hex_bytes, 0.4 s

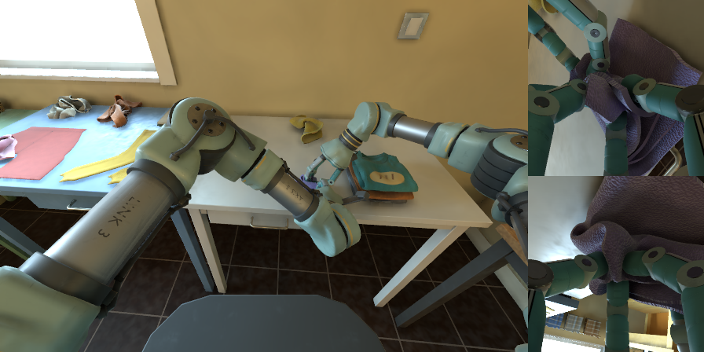R 147 447 489, -54 84 -5, -4 -9 -100, 10, tips 0 -13 145, 12 7 144, -9 7 144. L 161 446 426, 16 50 85, 76 49 -43, 9, tips 0 13 146, 6 -10 144, -12 -7 145. Base. Head 0 41. Camera 1304, 0 66 75, 100 0 0

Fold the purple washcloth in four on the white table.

8627EB8507EA7A57FEFFF8008008008008008008008008007B287A8577EF8109BFFFF8007F17F780080080080D803802800800800800800
